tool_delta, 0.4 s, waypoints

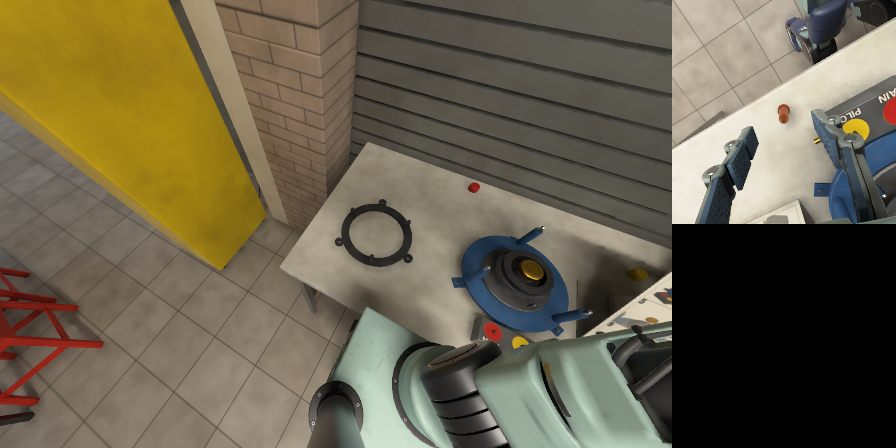R 504 595 -69, -1 100 0, -72 -1 69, 68. Base. Camera 710, 0 86 52, 100 0 0

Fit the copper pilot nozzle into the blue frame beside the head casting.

R498498559501499500474 B500500500
